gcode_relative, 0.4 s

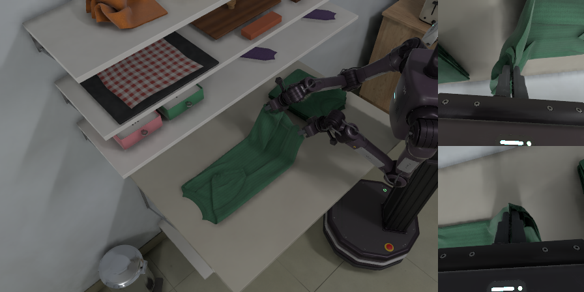R 654 -80 173, 57 -27 -78, -61 -77 -18, 2. L 490 49 172, 57 -27 -78, 61 77 18, 3. Base. Camera 556 1181 1495, 17 -59 -79, -98 -20 -6

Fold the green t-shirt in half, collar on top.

T1 G91 G1 X1.3 Y1.7 Z-0.8 A-0.1 B0.1 C0.0 S0.0
T2 G91 G1 X1.1 Y2.1 Z-1.2 A-0.4 B0.1 C-0.4 S0.2
M100 (base) 48.1 63.2 0.0
